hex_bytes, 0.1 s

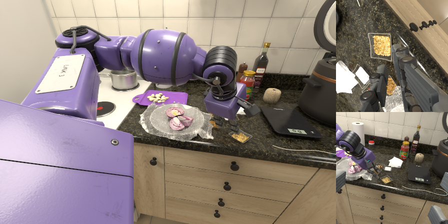R 282 22 19, 4 29 96, 99 10 -7, 128. L 212 310 412, 39 87 30, -59 49 -64, 15. Camera 412, 0 54 84, 100 0 0

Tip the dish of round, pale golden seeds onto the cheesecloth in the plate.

80080080080080080000182081E88E7E07FF8B0E21
